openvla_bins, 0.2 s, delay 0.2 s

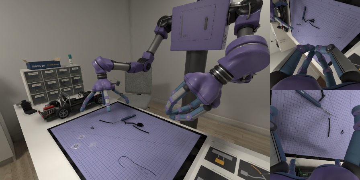R -176 111 771, 12 99 7, -94 13 -31, 195, tips 0 -137 159, 138 0 162, 0 138 161, -137 0 162. L 138 81 463, -60 65 48, 77 29 57, 9, tips 0 14 179, 13 0 179, 0 -14 179, -14 0 179. Camera 390, -3 -95 -31

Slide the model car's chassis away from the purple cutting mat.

129 129 126 128 128 128 255 128 128 128 128 128 128 128 128 128 128 128 128 128 128 128 128 128 128 11 128 128 128 128 128 128 128 128 128 128 128 128
